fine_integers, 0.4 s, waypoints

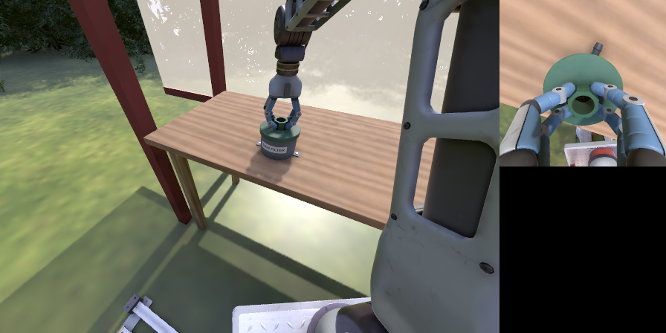R 861 55 110, 0 0 -100, -9 -100 0, 22, tips 19 -18 145, 18 20 146, -18 21 146, -18 -21 146. Base. Head -3 42. Camera 333 185 394, 74 -4 -67, -5 -100 0
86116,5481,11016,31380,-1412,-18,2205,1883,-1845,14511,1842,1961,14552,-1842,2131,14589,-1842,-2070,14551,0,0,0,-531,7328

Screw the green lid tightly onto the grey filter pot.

85997,5606,11065,30941,-5412,-18,253,1806,-28,13721,1842,-887,13253,-1842,-813,13230,-1842,805,13260,-18,6,5,-536,7328
